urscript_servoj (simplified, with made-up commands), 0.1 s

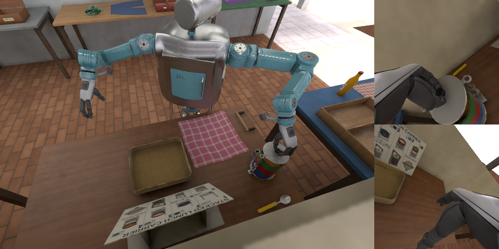R joints 28 68 1 125 64 -90 32, 440 -380 1076, 0 0 -100, 100 0 0, 96, tips 15 -12 123, 21 106 124, 4 106 125. L joints 77 94 -76 120 53 -69 71, 426 494 1009, 1 1 -100, -81 -58 -1, 16, tips 15 -28 124, 21 -62 125, 4 -57 125. Torso joints 325. Base. Camera 887 177 1664, -60 -14 -79, -24 97 1
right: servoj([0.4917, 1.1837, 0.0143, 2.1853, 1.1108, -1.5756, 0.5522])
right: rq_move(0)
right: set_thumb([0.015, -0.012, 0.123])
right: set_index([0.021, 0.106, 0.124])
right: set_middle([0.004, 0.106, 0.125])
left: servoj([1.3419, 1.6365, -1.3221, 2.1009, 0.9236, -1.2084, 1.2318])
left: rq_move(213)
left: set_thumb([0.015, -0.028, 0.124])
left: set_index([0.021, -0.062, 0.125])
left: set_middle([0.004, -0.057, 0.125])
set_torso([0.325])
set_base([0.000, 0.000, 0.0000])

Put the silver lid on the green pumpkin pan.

left: servoj([1.3230, 1.6377, -1.3399, 2.1035, 0.8927, -1.1808, 1.2624])
left: rq_move(252)
left: set_thumb([0.015, -0.038, 0.122])
left: set_index([0.021, -0.054, 0.123])
left: set_middle([0.004, -0.055, 0.124])
